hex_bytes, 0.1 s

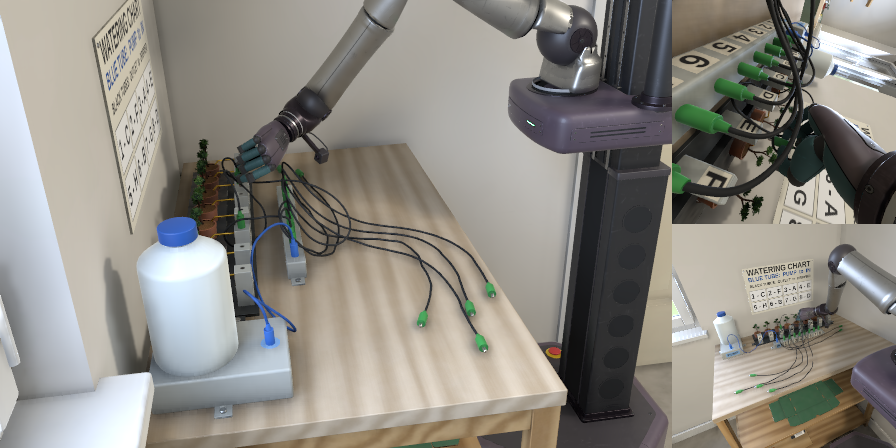R -228 523 1290, -90 41 -15, 16 -1 -99, 2, tips 18 34 106, 19 57 109, 7 46 62, -10 43 56, -22 42 51. Base. Camera 1493, -2 44 90, 100 5 0

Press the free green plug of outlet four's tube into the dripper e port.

81D8008047FF7F6805FFF800800800800800800800800800800800800800800800800800800
